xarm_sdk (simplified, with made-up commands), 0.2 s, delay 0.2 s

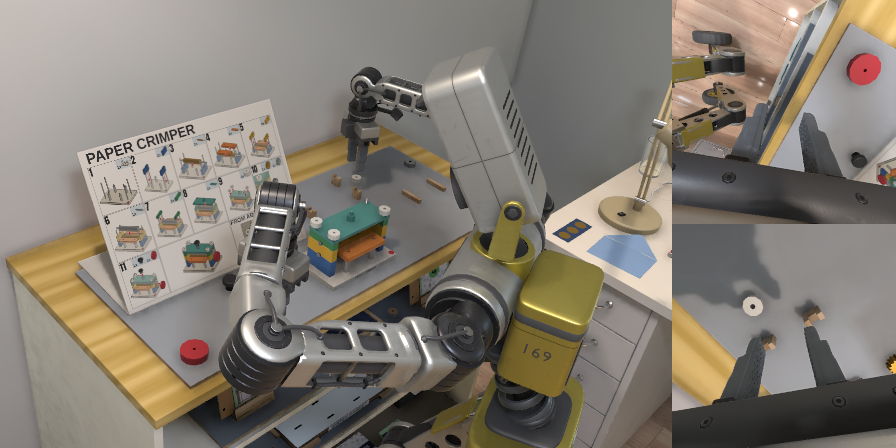R 499 -478 91, 0 0 -100, -75 66 0, 40. L 359 184 169, 0 0 -100, 99 -14 0, 33. Base. Camera -97 1053 1016, 31 -77 -56, -89 -44 10
right.set_servo_cartesian([499.1, -477.6, 91.0, 180.0, 0.1, -131.2])
right.set_gripper_position(310)
left.set_servo_cartesian([359.0, 183.6, 169.4, 180.0, 0.1, 82.0])
left.set_gripper_position(253)
base.move(0.0, 0.0, 0.0)

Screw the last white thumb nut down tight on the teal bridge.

right.set_servo_cartesian([507.7, -521.8, 70.2, 180.2, 0.1, -124.5])
left.set_servo_cartesian([359.2, 183.6, 169.5, 180.0, 0.1, 82.0])
base.move(-0.1, 0.0, 0.0)
